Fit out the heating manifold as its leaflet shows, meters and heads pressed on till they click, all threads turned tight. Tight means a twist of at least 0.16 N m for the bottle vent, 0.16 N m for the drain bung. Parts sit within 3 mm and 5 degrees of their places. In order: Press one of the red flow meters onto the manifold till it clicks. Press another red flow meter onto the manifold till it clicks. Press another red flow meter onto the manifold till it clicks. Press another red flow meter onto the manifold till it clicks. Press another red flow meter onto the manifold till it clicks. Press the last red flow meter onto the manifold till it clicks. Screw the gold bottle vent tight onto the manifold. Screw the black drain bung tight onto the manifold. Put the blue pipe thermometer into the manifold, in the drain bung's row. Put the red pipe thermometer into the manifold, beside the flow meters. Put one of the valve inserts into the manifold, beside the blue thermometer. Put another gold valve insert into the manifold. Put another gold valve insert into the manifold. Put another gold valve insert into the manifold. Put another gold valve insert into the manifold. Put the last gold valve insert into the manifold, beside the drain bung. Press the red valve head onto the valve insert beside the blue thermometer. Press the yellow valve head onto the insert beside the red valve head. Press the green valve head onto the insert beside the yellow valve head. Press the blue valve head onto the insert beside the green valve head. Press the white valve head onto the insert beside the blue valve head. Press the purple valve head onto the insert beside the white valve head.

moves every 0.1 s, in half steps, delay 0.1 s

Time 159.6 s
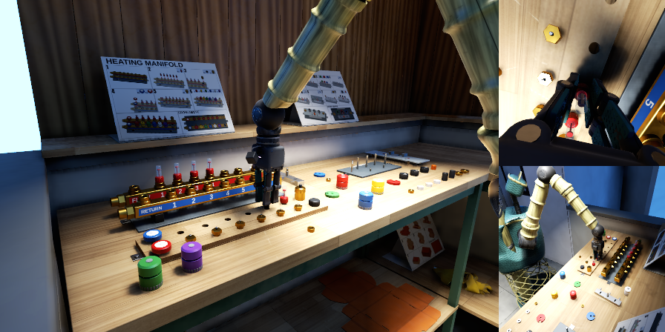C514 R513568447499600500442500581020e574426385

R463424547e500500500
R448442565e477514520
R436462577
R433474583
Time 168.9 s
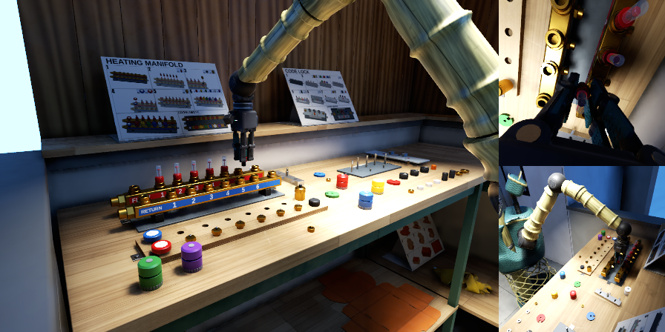C514 R494549492501600499442501581020e562437407

R483510519
hold
hold
hold
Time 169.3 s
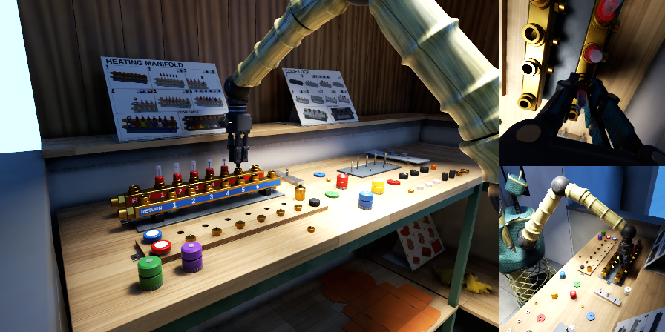C514 R491551496500600500442500581020e559442412

hold
hold
R499502498
R499504498
R499510498
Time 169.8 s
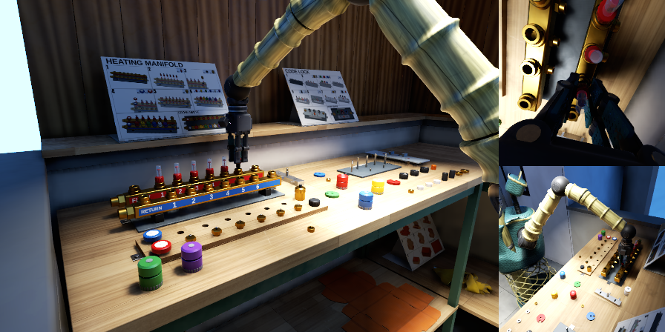C514 R490552496500600500442500581020e559442412

R500514500
R500518500
R499522498
R499524498e488510500
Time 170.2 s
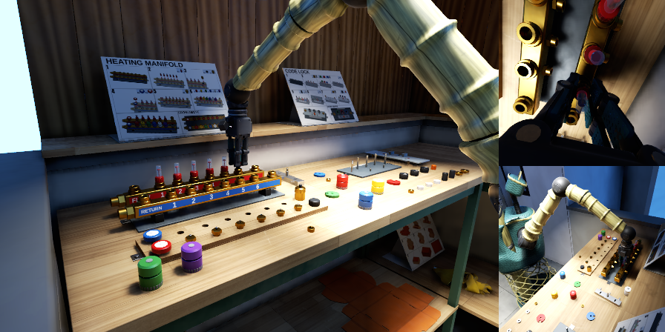C514 R490555496500600500442500581020e558443413

R501522497
R499522498
R500526500
R500528500
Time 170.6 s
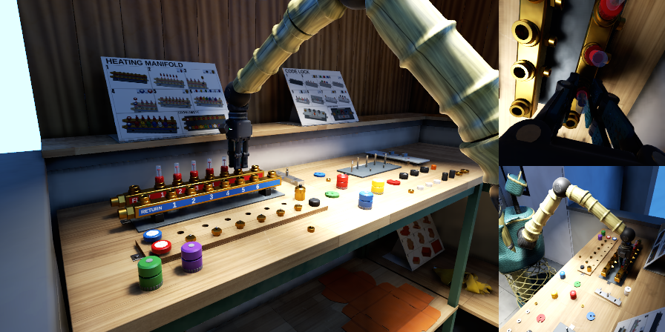C514 R490557496500600500442499581020e557444413

hold
R500518500
R500508500
R499500498
R499494498
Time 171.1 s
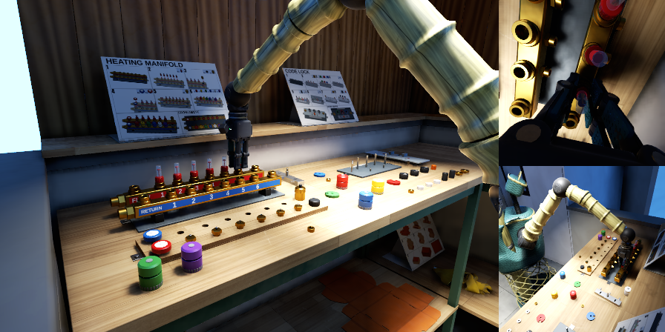C514 R490557496500600500442500581020e557444413

R499492498
hold
hold
R499492498500500500524
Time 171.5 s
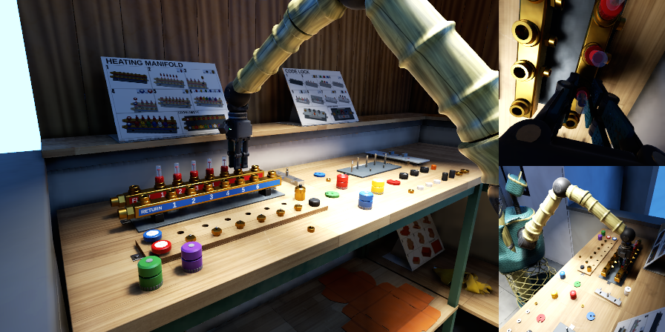C514 R490557496500600500442500581020e557443413

hold
hold
hold
R500484500500494500500
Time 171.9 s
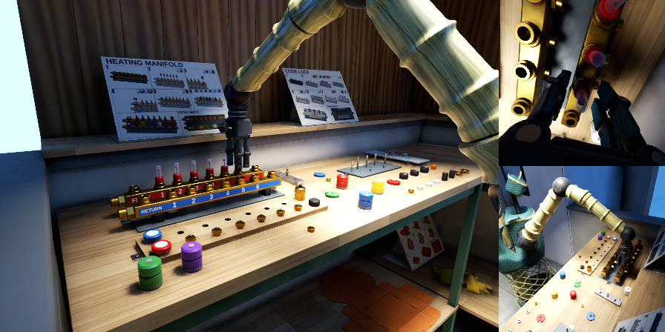C514 R490556496500600500442500581044e557443413

R502454499500486500500
R504428495500476500500e532476495
R508414493500466500500e541470495
R515412489499462498500e550466494
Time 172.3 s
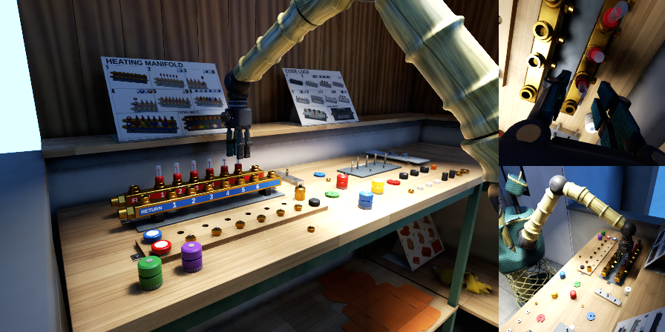C514 R491545496500600500431500573044e562440412

R525416483499462498500e559464494
R540436474500462500503e567460489
R557464462500462500500e574458485
R569496455500460500503e575462486
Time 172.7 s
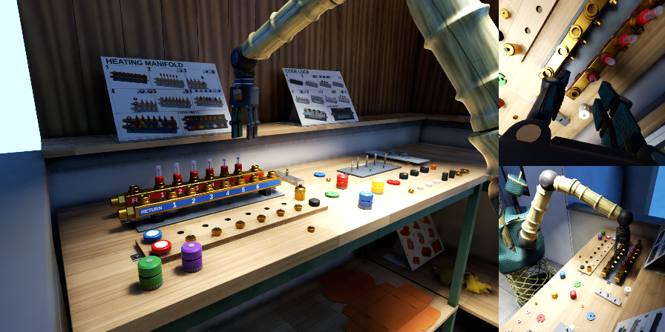C514 R498530491500600501413500550047e574432410

R569524455499460498500e570470494
R565542457499462498500e548476486
R562550459497462499500e517482465
R559554459500462500500e509486464
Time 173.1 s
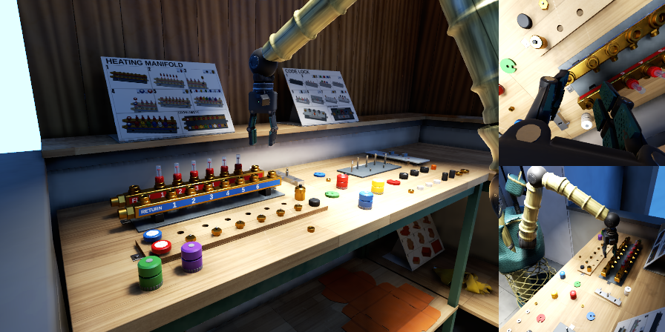C514 R513536482500600500403500522050e589425408

R560554460500462500500e527488487
R561556462499462498500
R560558465499462498500
R557556462500460500500
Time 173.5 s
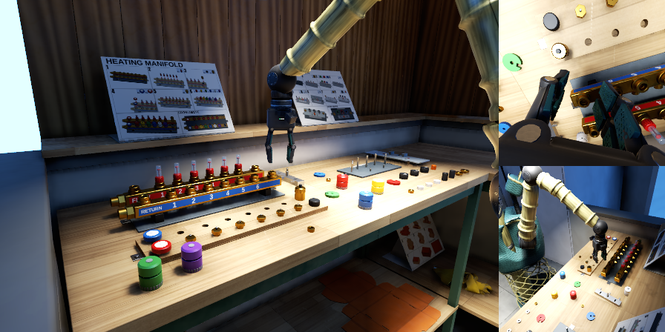C514 R526548474500600500400500493050e594422404

R557554460500462500500e540494514
R553550464500468500500e516496500
R540542474499478498500e502498496
R525528483499490498500e499500498
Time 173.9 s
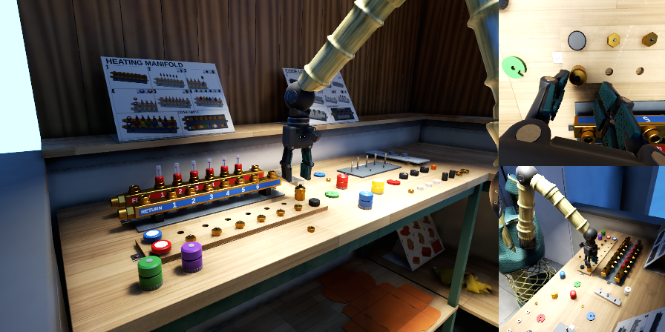C514 R537560467500600500405500468050e602421407

R511512491e499500498
R503502498500500500500
hold
hold
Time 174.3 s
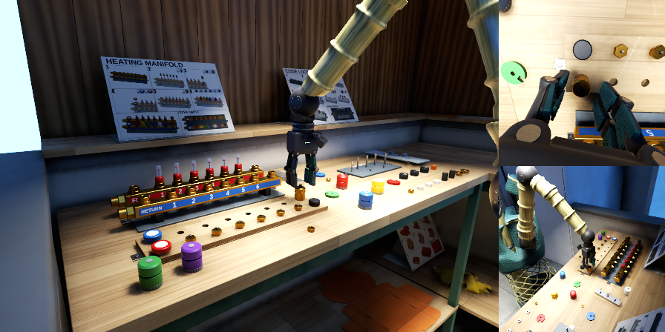C514 R540562466500600500406500465050e602421407

R500514500
R500528500
R500536500
R500532500500500500495
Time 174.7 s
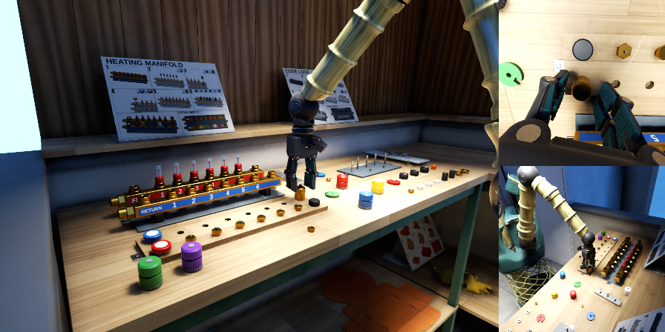C514 R540567466500600500406500465050e601422409

R502522499
R499512498
hold
hold
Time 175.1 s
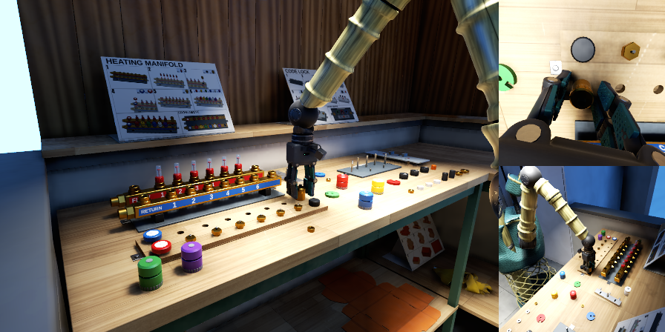C514 R540571466500600500406500465045e598423412

R502498499500500500460
R502498499500500500460
R500500500500500500467
hold
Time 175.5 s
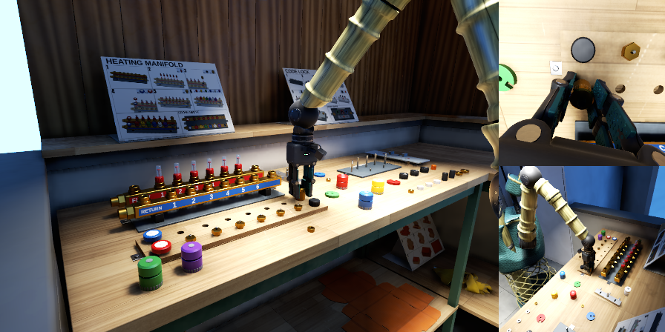C514 R540571466500600500406500465030e598423412

R500496500
R500482500e505494485
R498462501e515488478
R491436508e523486473
R481418523e517486469
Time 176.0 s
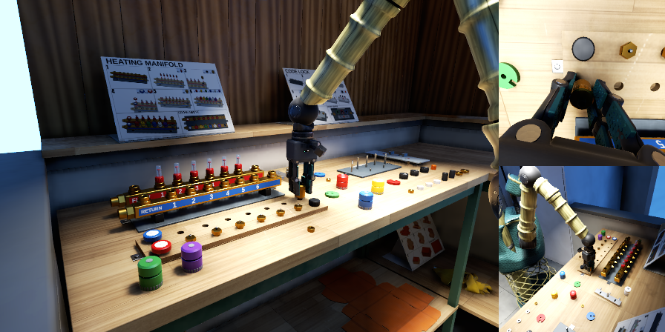C514 R539567466500600500406500465029e600422410

R463424544e498496489
R445438564500500500500e480510517
R436460577e466522536
R432474581e456528548
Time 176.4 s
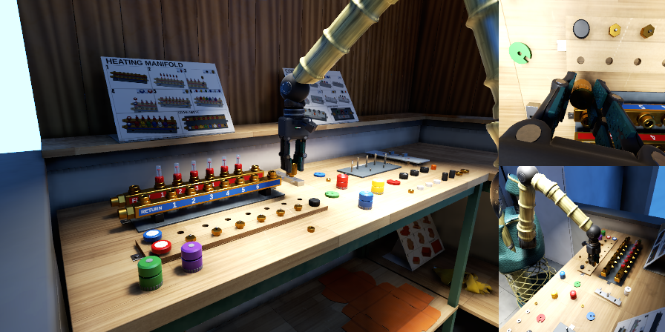C514 R532551475500600500406500465029e600421408

R430486582e452534556
R430494582e448538558
R433502580e448544558
R438508576e451546554
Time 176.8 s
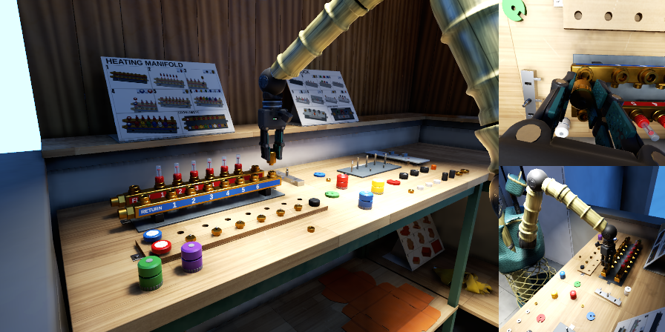C514 R517548492501600499406500465029e589429419

R451514559
R466516541
R485508518
R497502502
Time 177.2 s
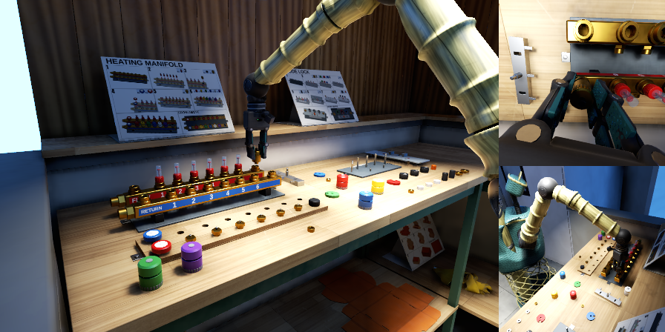C514 R506550506501600499406500465029e580438430

hold
hold
hold
hold
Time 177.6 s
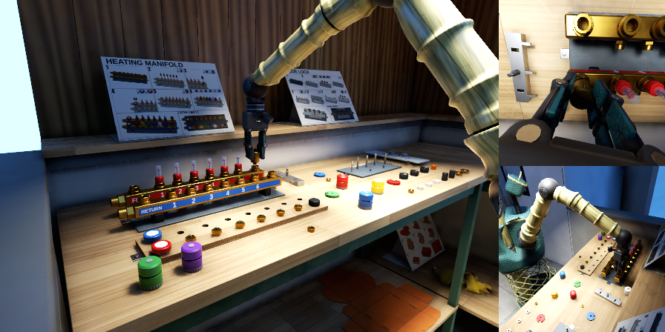C514 R505551506500600500406500465029e580438430

R502500499
R502502499
R502506499
R502508499
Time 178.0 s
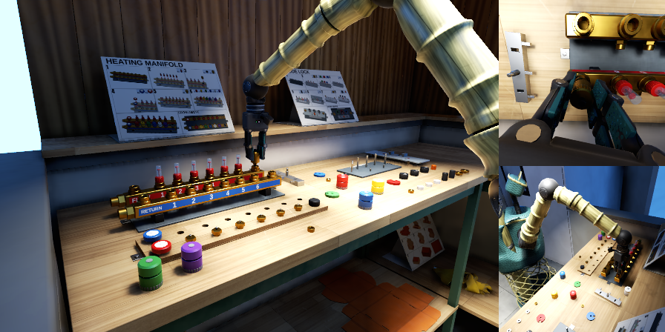C514 R505551506500600500406500465029e580438430

R499506498
R499504498
hold
hold
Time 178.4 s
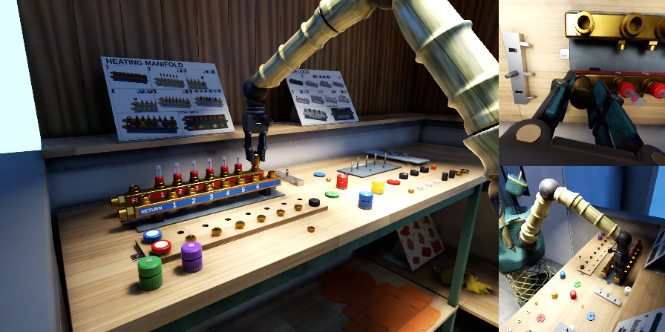C514 R505553506500600500406500465029e579439431

R500502500500544500500
R500502500500588500500e439502447
R499502498502606499500
R499502498502606499500
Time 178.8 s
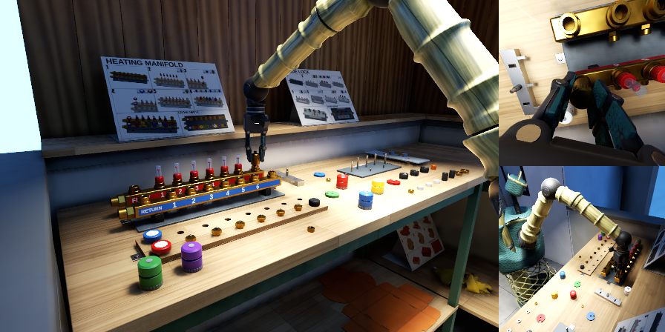C514 R505553506499600499400499496029e574439426

R502502499502606499500e425518439
R502500499501606497500
R502500499501608497500
R502500499501608497500e427534446
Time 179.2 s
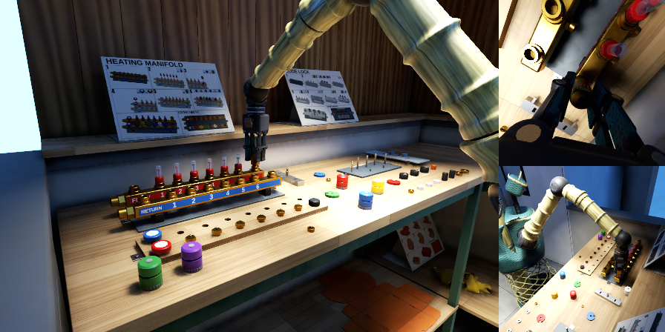C514 R505553506499600499427500569029e560442414

R503500501501606497500
R502500499501606497500e429544453
R502500499501606497500
R502500499501606497500e436550461
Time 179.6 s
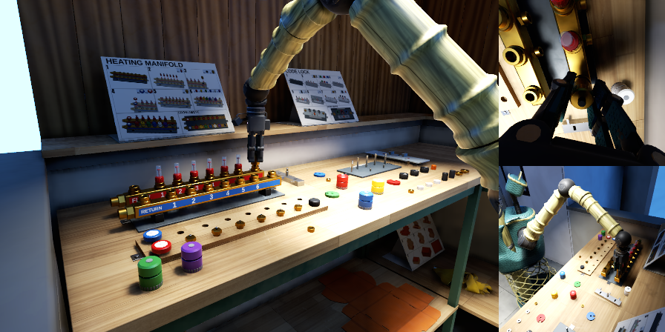C514 R505553506499600500499500600029e546449403

R502500499501606497500
R502500499501606497500e442552469
R503500498499606498500
R503500498501606497500e450554474
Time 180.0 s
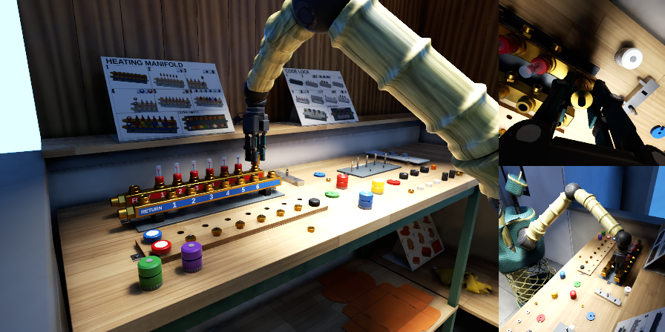C514 R505553506499600500571501570029e534459395

R503500498501604497500e452558477
R502500499502604499500
R502500499502606499500e459554482
R502500499499606498500
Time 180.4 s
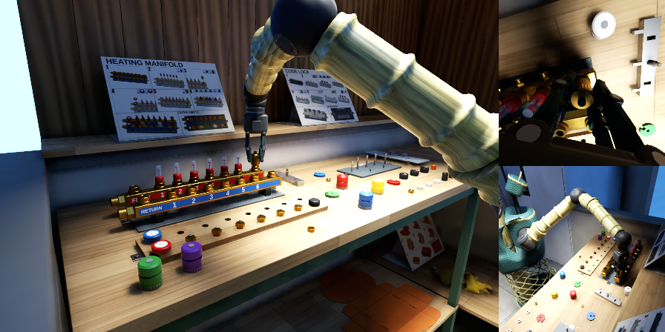C514 R505553506499600500600501499029e525469391

R502500499499606498500e465552488
R502500499502606499500
R502500499502606499500e471552489
R502500499502606499500
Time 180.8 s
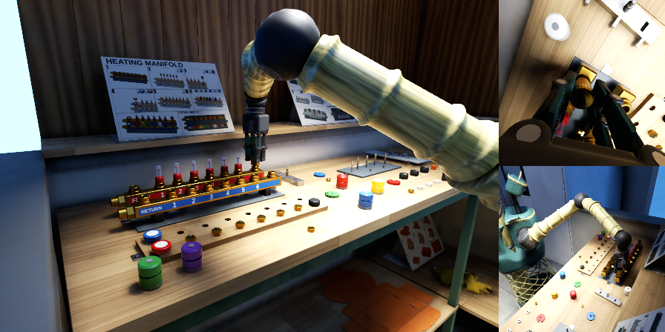C514 R505553506499600500569500427029e517480388

R502500499500606500500e475548494
R502500499500598500500
R502500499501562497500
hold
